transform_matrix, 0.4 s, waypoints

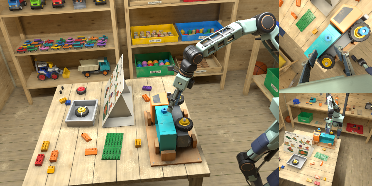R 649 14 238, 28 -1 -96, -45 -89 -12, 70. Base. Camera 776 1010 1015, 3 -82 -57, -100 0 -5
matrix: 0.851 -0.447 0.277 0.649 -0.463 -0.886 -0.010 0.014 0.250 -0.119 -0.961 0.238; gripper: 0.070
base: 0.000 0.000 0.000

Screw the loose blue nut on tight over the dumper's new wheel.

matrix: 0.672 -0.738 0.061 0.679 -0.738 -0.674 -0.020 -0.013 0.056 -0.032 -0.998 0.239; gripper: 0.060
